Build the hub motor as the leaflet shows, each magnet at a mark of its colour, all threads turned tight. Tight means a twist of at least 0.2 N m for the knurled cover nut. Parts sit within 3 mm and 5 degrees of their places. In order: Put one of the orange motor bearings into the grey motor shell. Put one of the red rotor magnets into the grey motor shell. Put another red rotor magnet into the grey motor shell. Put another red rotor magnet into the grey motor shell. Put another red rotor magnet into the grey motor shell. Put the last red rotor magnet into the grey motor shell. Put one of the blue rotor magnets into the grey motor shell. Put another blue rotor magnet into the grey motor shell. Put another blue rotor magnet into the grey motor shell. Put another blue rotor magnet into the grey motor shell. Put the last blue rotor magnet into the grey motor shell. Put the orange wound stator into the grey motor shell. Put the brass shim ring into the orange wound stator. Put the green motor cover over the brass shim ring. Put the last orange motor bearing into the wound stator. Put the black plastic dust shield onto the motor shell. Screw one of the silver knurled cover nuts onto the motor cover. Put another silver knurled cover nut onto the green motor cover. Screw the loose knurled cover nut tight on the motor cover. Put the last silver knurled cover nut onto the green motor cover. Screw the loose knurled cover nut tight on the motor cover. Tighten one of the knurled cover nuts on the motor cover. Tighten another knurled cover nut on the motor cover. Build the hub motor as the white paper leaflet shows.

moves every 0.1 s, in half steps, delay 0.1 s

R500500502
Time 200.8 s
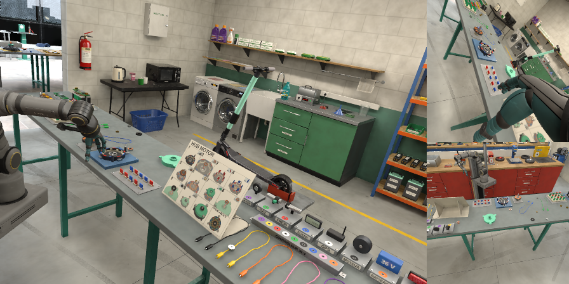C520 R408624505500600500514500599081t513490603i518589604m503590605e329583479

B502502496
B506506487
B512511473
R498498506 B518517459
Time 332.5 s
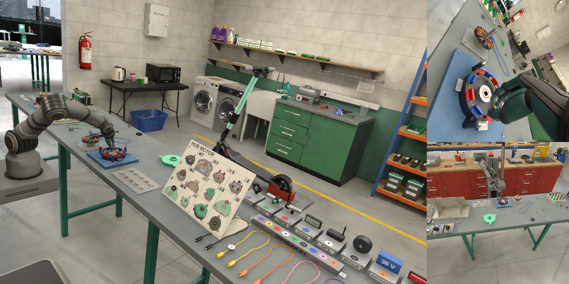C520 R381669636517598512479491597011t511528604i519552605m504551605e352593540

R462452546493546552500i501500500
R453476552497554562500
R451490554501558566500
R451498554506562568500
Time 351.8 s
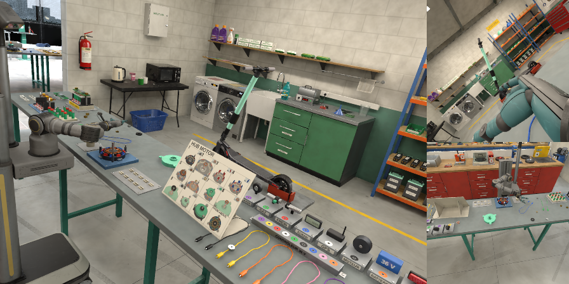C520 R364660726488501599599502512060t512490603i513589604m505536562e365643603

hold
hold
hold
hold
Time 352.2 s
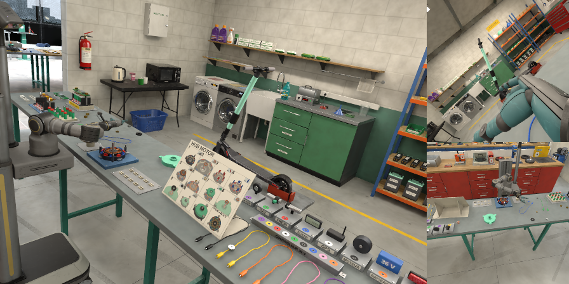C520 R364659725488500599599502512060t512490603i513589604m505536562e365643603

R497498512486490497500t500507501i500494501
R495496526472478495500t501511498i500487495
R492494546452462490500t500514493i500483488
R487492559439450483500t500514487i500487487
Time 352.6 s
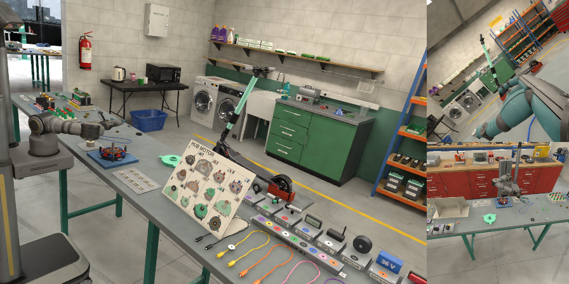C520 R363660728480511597598501520042t513501602i513574599m505536562e365635604

R484492569429442476500t500511489i501490492
R480488573427440470500t500511493i500497498
R478486577430438464500i500496500
R478482579434438461500t500504499i500496500
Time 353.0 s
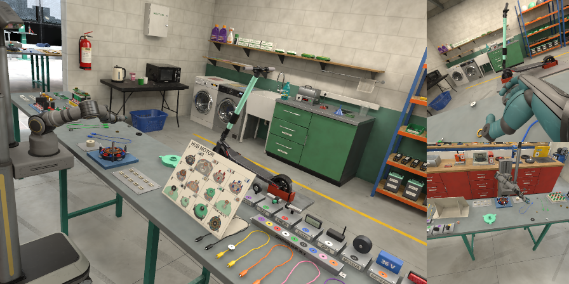C520 R360661738457549576588501548024t513514591i513566592m505536563e356608618

R476478579438438453500i500497499
R476474579441440447500t501508498i502491497m500500498
R474474579445440441500t500501500i500499500m500501500
R472482579449440435500t501504499i501493499m500500499
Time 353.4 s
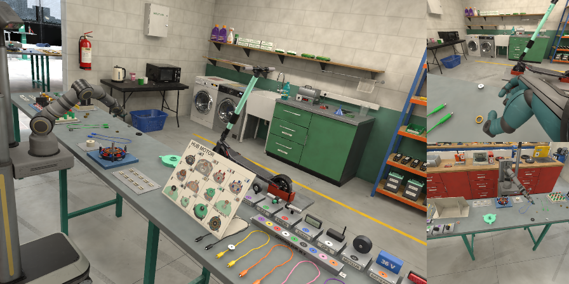C520 R356660749454579542568501574016t514520590i514559590m505537561e338595640

R470504577453440432500t500497501i499503502m500500501
R470534575459442432500
R473580561469450440500
R480616547478462455500i500502500
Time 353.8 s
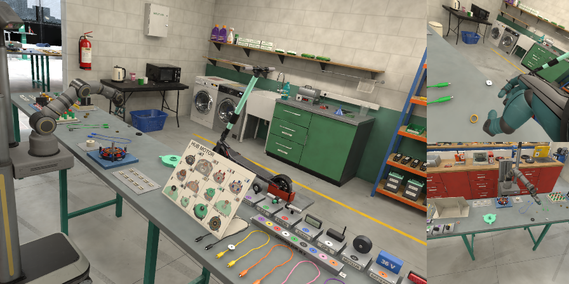C520 R352664759477597511542500591019t514517591i514561592m505537562e330602657

R487624527487476471500
R493610514
R498572504
hold
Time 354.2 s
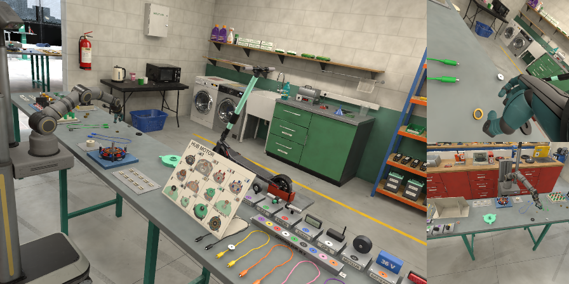C520 R351681763488599503533501595020t514517591i514562592m505537562e329610664

hold
R500504498
hold
hold
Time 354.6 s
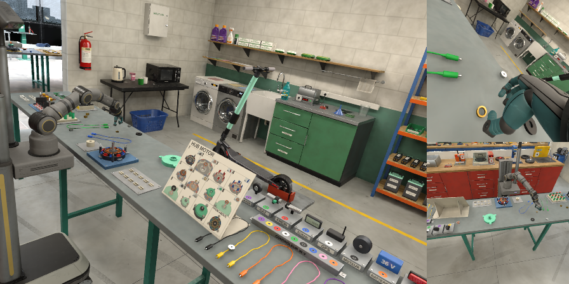C520 R351683763488599504533501595020t514517591i514562592m505537562e329611664

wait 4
R500498498
hold
hold
hold
R502518500
R500538500
R500558500502500498500
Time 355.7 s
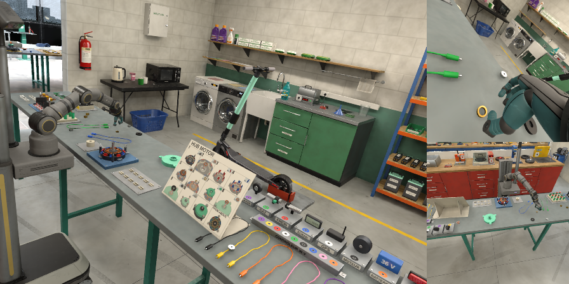C520 R351684763488599504533500595020t514517591i514562592m505537562e329612665

R500566500
R500560500
R500552498
R500532498
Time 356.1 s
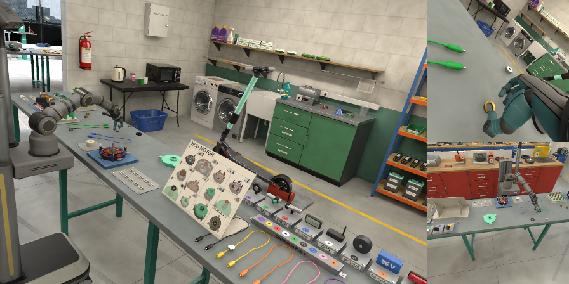C520 R351693763489599504533499595020t514517591i514562592m505537562e330616666

R502518498
hold
hold
hold
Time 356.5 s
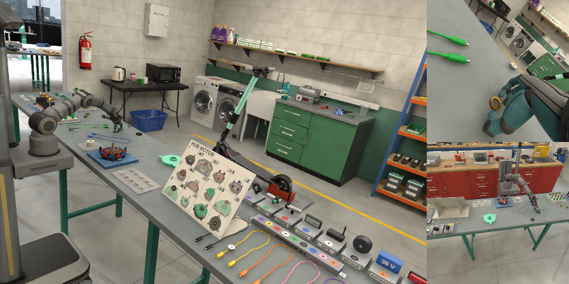C520 R351696763489599504533499595020t514517591i514562592m505537562e330617667

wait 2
Rt500505500i500495500
hold
Ri501495500
Ri501495500
Ri501495500
